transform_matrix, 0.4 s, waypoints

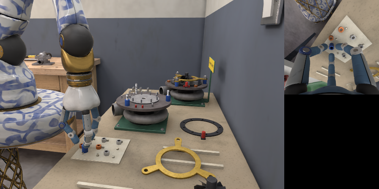R 338 -95 43, 0 0 -100, 99 16 0, 26, tips 0 -21 146, 18 11 147, -18 10 147. Base. Camera 580 -574 317, -17 94 -28, 98 18 1
matrix: -0.155 0.988 -0.004 0.338 0.988 0.155 0.004 -0.095 0.004 -0.004 -1.000 0.043; gripper: 0.026; thumb: 0.000 -0.021 0.146; index: 0.018 0.011 0.147; middle: -0.018 0.010 0.147
base: 0.000 0.000 0.000

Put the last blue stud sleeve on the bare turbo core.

matrix: -0.154 0.988 -0.008 0.339 0.988 0.154 0.007 -0.095 0.008 -0.007 -1.000 0.026; thumb: 0.000 -0.020 0.146; index: 0.017 0.011 0.147
